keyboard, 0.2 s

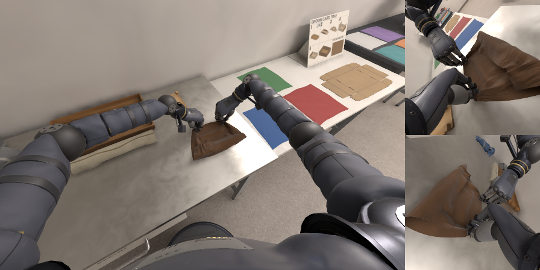R 102 592 507, -4 100 8, -92 -1 -40, 0, tips 15 39 125, 22 51 126, 4 51 126, -13 47 122, -28 49 110. L -34 593 456, -4 100 6, -92 -1 -40, 0, tips 15 -54 121, 24 -52 125, 4 -45 124, -13 -47 122, -27 -49 110. Base. Head -9 54. Camera 1470, 0 81 58, 100 0 0

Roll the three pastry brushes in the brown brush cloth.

R> d2 r7 s4 i1 j1 L> d2 r8 s4 i2 j1
